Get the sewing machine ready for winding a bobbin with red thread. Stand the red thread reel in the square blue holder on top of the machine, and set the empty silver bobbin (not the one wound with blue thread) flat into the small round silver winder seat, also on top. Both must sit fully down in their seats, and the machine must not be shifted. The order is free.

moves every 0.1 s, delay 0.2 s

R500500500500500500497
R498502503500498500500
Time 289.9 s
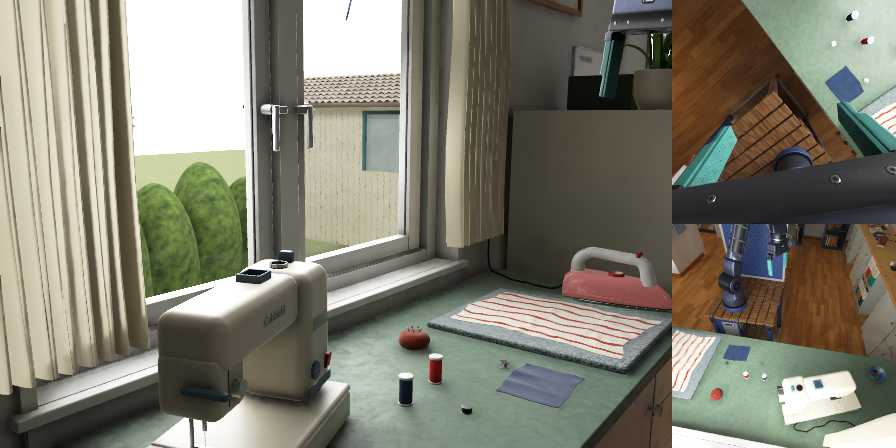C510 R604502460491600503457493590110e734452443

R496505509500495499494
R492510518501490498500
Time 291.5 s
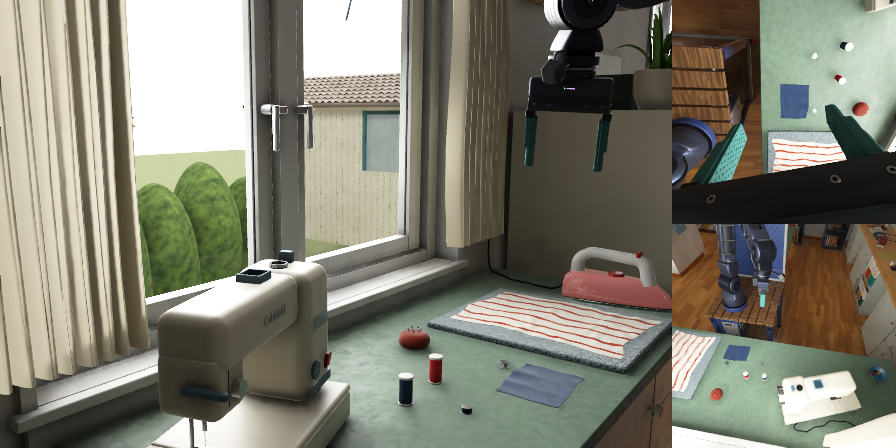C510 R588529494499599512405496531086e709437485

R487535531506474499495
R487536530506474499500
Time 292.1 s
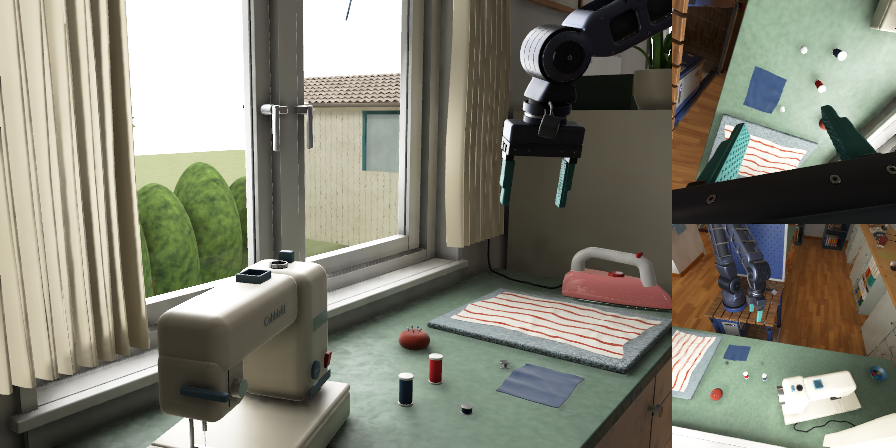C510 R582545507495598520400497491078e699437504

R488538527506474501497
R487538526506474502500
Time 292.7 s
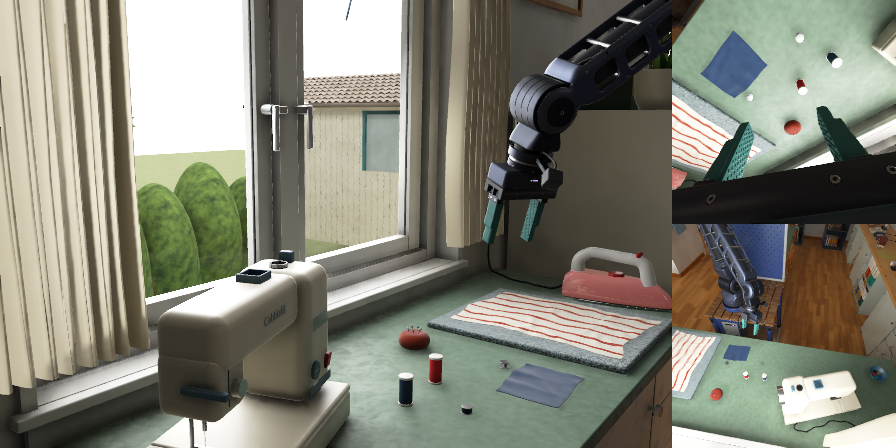C510 R576562519484595525412498453069e690439520

R487541523506474503497
R487541523505474504500
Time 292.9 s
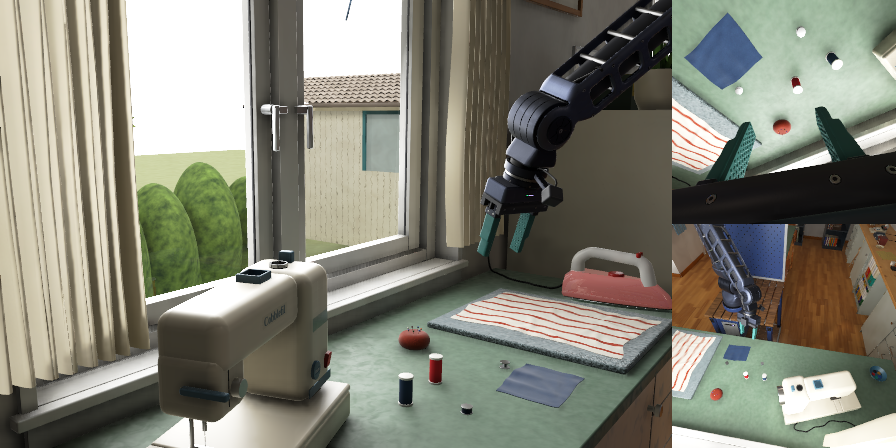C510 R574568523479594526419498442066e686440526

R487542522505474504497e478513535
R487543522505474505500e478514535
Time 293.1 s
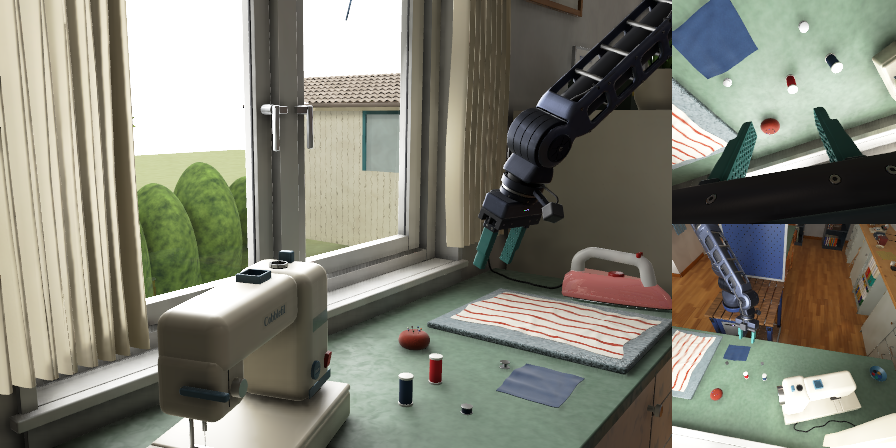C510 R572573526476594525425498434063e685441528

R486544521505474505500
R486544521504474505500
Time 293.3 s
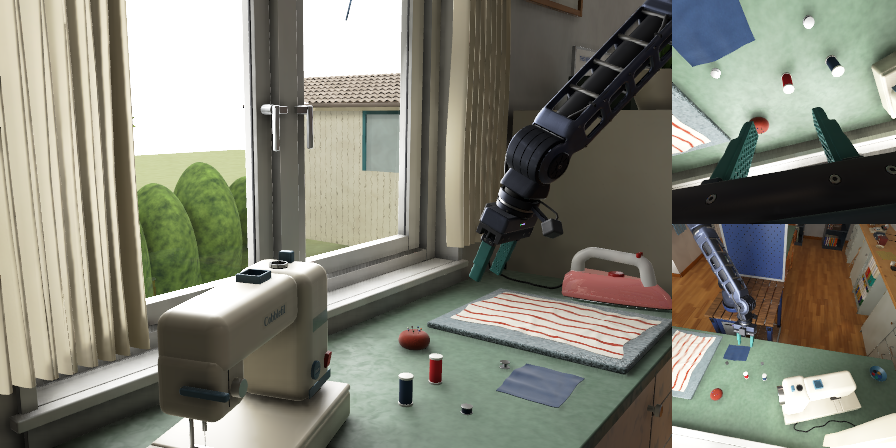C510 R570579529470592524435499424060e681443533

R485545520504474505500
R485546519503475505500
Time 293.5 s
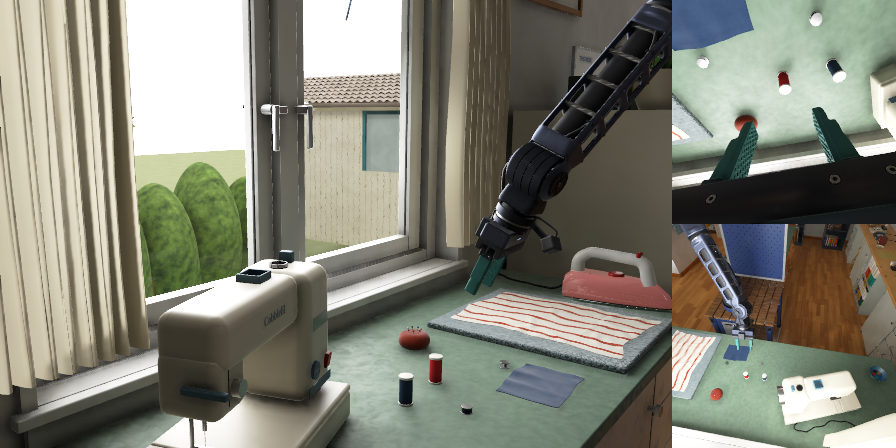C510 R567587533464591521448499414060e676446541

R485548519503477505500e468524534
R485548517502482504500
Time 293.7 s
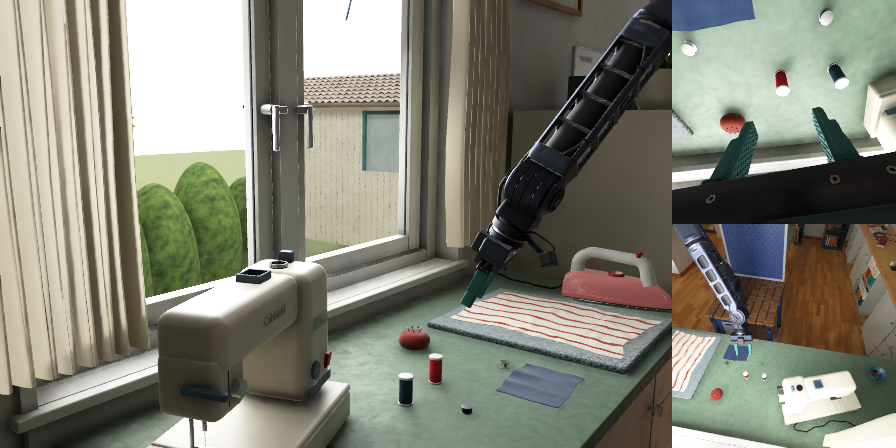C510 R565592535460590519457500410060e673448543

R485547516
R486541512
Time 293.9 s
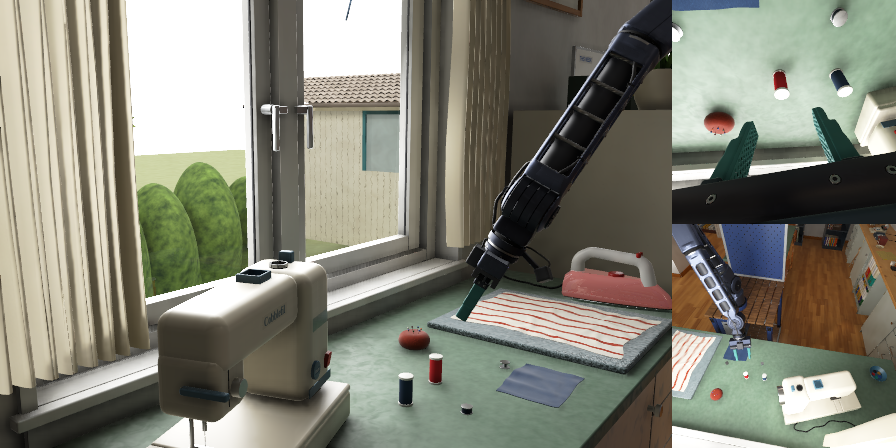C510 R562601539455588514471500404060e666453550

R488532509
R491521506
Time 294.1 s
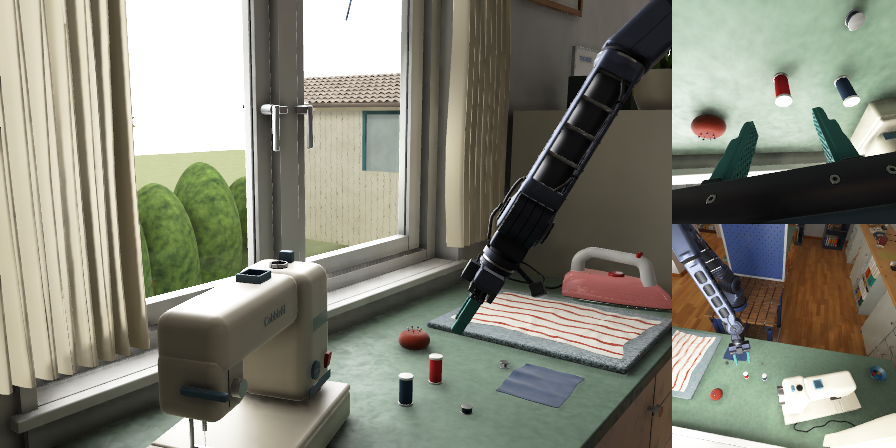C510 R560607540454588512474500403060e663455553

hold
hold
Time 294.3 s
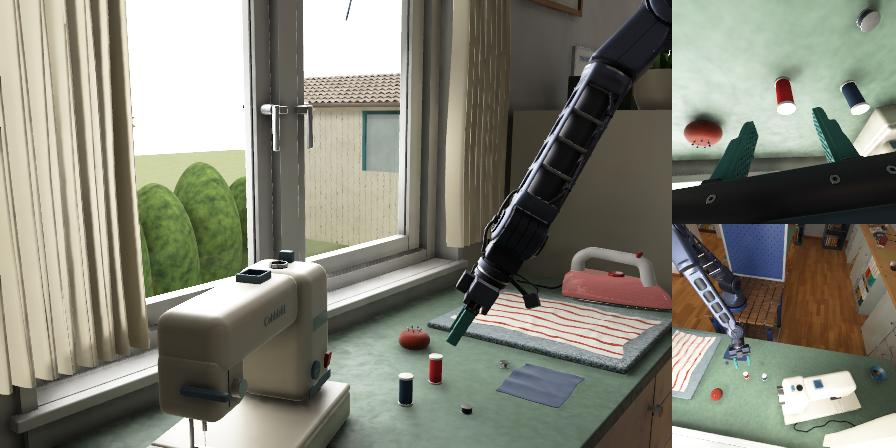C510 R558612542453588512475500403060e657461560

R499502500
hold
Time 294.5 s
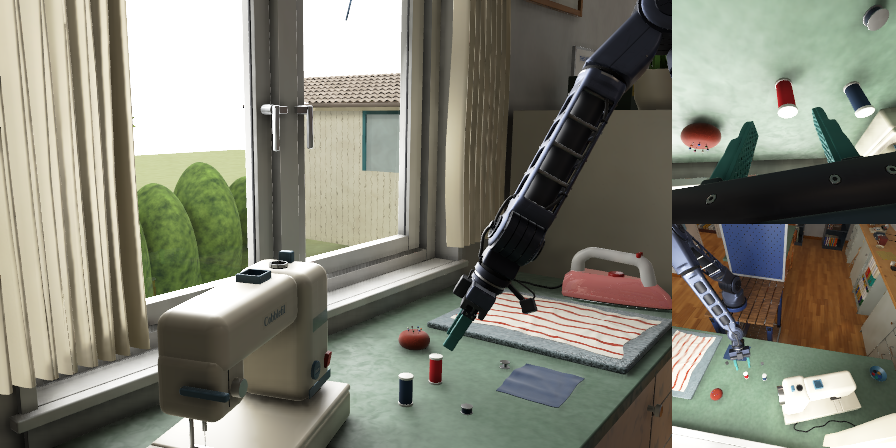C510 R558613542453588512475500403060e656462561

hold
R499501500
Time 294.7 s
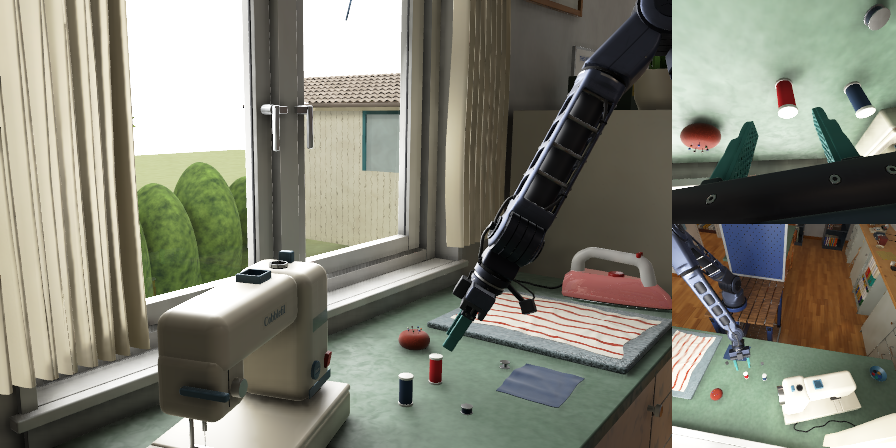C510 R557614542453588512475500403060e656462561

R497505501
R493512501
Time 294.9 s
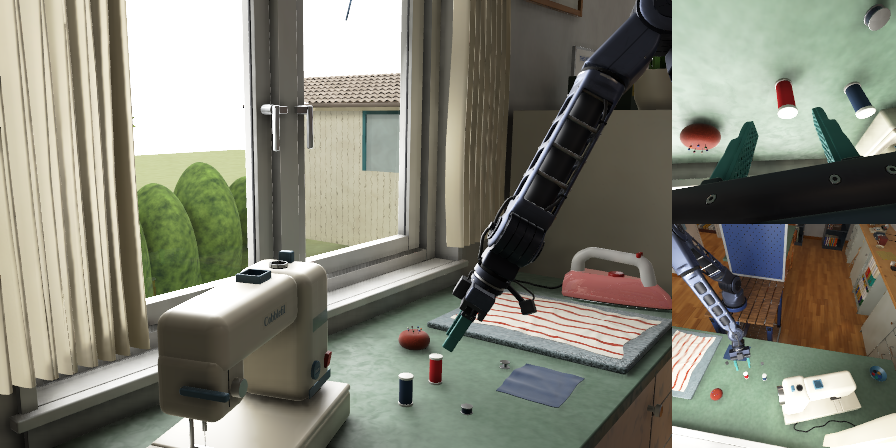C510 R557614542453587512475500403060e656463561

R487521502
R483528502500500500492
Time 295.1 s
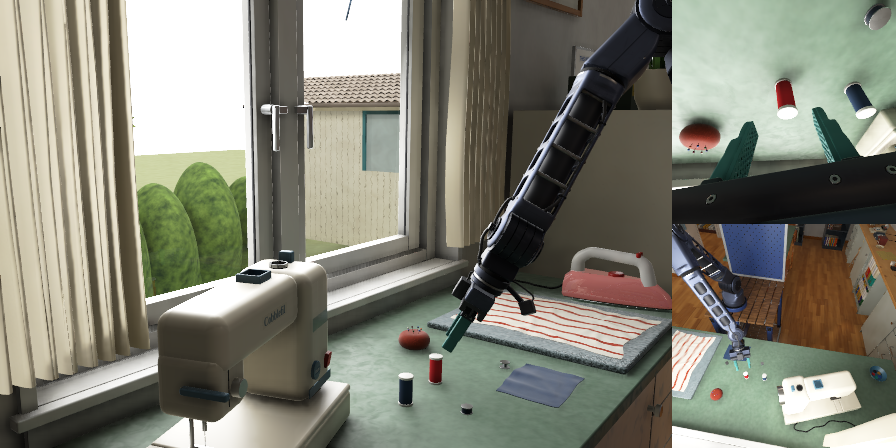C510 R557615542453587512475500403060e655464562

R482530502
R484528503500500500484
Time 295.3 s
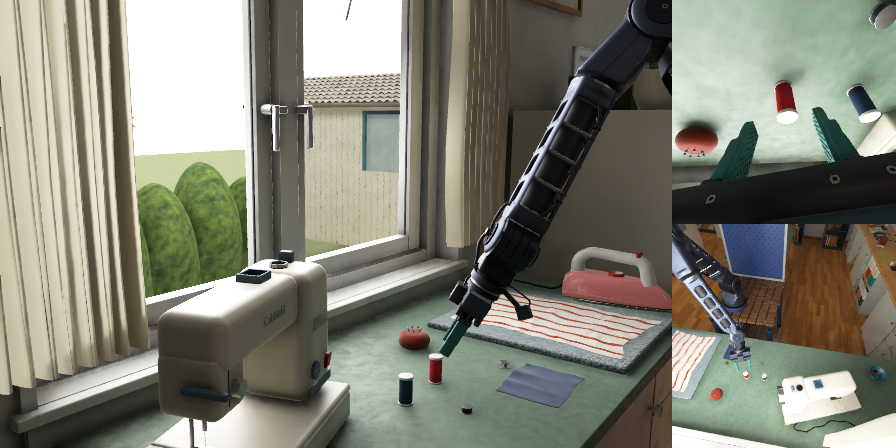C510 R554619542453588512475500403060e651467565

R488523502
R490517503
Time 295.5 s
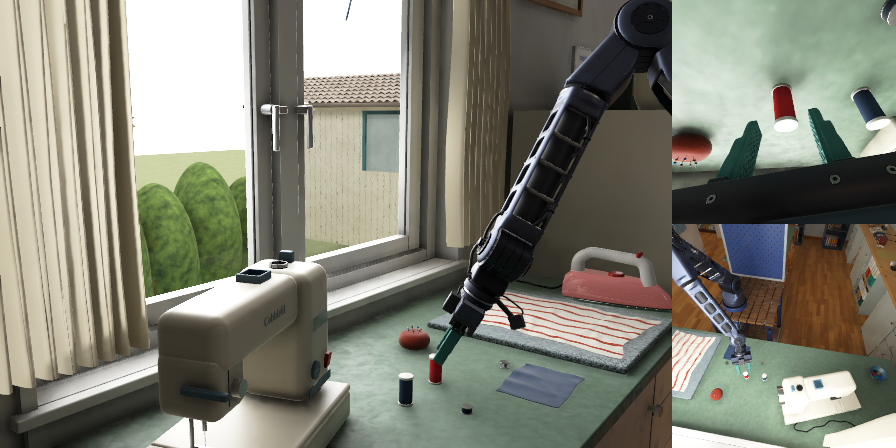C510 R552622543453588512475500403044e649470567

hold
R497505501
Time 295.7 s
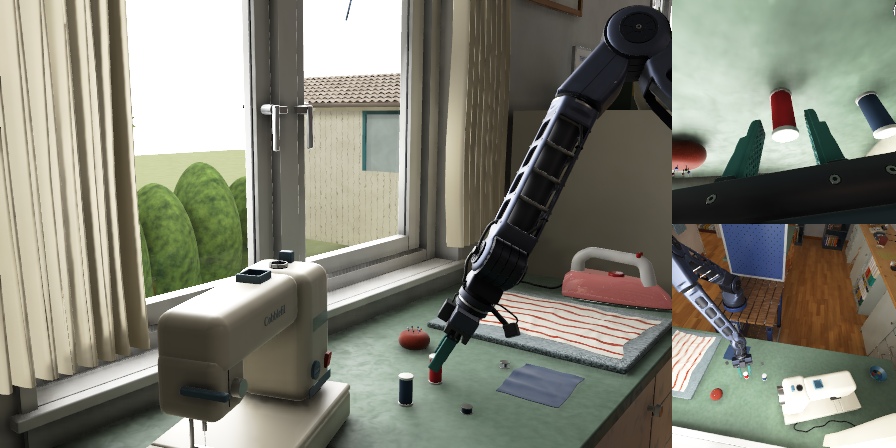C510 R550626543453588512475500403044e645475571

hold
R500501500500500500460
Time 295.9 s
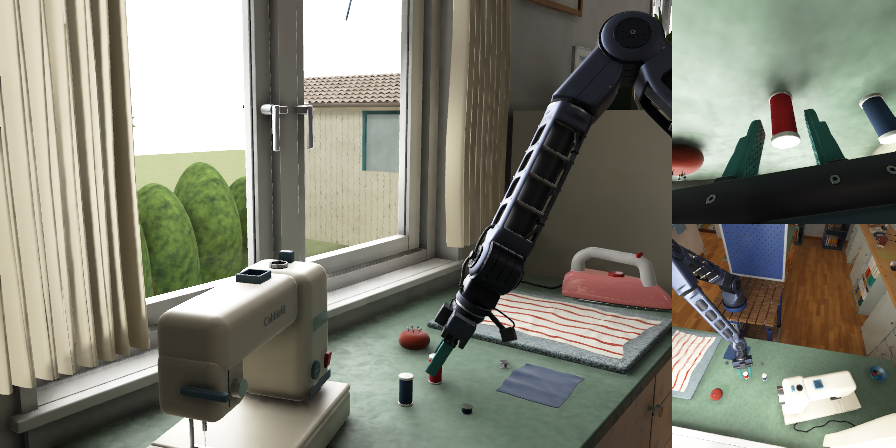C510 R549627543453588512475500403044e644476572

R500500500500500500460
R500500500500500500460
hold
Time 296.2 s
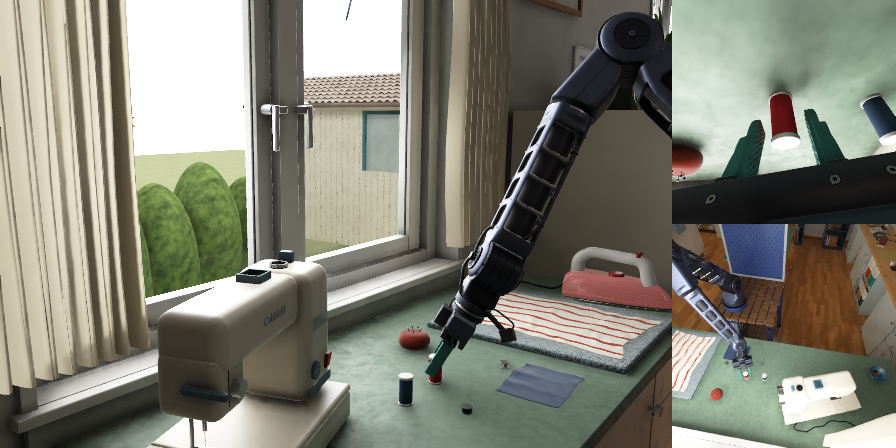C510 R549628543453588512475500403044e644476572

R500500500500500500469
hold
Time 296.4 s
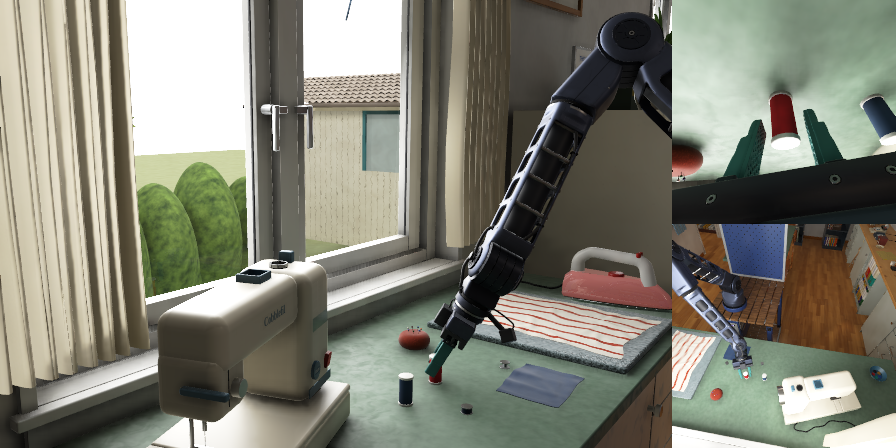C510 R549628543453588512475500403026e644477572

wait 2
R500494499
R499486499
